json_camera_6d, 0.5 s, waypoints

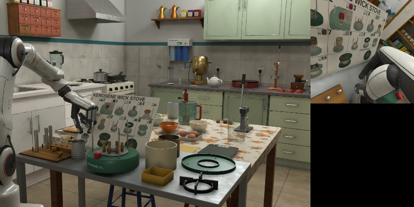R -331 124 1547, 0 99 16, 99 -2 12, 5, tips 21 47 176, 22 85 178, 9 62 105, -14 57 94, -30 55 84. Base. Camera 483, 1 -99 -15
{"arm": {"position": [-0.331, 0.124, 1.547], "rotation": [-0.121, -0.156, 0.980, 0.993, -0.021, 0.119], "gripper": 0.005, "thumb": [0.021, 0.047, 0.176], "index": [0.022, 0.085, 0.178], "middle": [0.009, 0.062, 0.105], "ring": [-0.014, 0.057, 0.094], "little": [-0.030, 0.055, 0.084]}, "base": [0.000, 0.000, 0.000]}

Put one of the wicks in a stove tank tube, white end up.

{"arm": {"position": [-0.371, 0.170, 1.583], "rotation": [-0.140, -0.164, 0.976, 0.990, -0.014, 0.140], "gripper": 0.005, "thumb": [0.021, 0.047, 0.176], "index": [0.022, 0.086, 0.178], "middle": [0.009, 0.062, 0.105], "ring": [-0.014, 0.057, 0.093], "little": [-0.030, 0.055, 0.084]}, "base": [0.000, 0.000, 0.000]}
